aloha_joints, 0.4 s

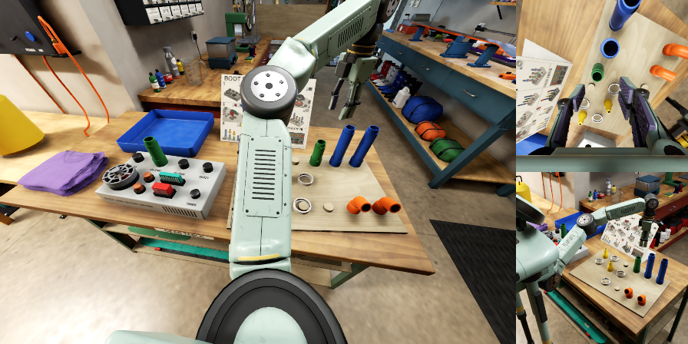R joints -14 118 87 53 68 109 17, 806 -166 260, -1 0 -100, -87 -49 1, 56. Torso joints 608. Base. Camera 236 13 519, 69 11 -72, 16 -99 0
[-0.247, 2.066, 1.525, 0.933, 1.178, 1.899, 0.301, 0.47, 0.608, 0.000, 0.000, 0.000]

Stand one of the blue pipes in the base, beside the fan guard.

[-0.061, 2.020, 1.586, 0.777, 1.235, 1.878, 0.314, 0.47, 0.608, 0.000, 0.000, 0.000]
